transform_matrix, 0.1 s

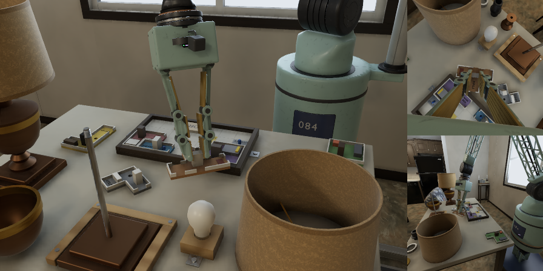R 613 -206 97, 27 19 -94, 59 -81 0, 21. Camera 1207 38 492, -81 -31 -50, -34 94 -3
matrix: 0.762 0.591 0.265 0.613 0.559 -0.807 0.192 -0.206 0.327 0.002 -0.945 0.097; gripper: 0.021

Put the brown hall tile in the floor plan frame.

matrix: 0.563 0.806 0.184 0.569 0.763 -0.592 0.260 -0.237 0.318 -0.006 -0.948 0.103; gripper: 0.000
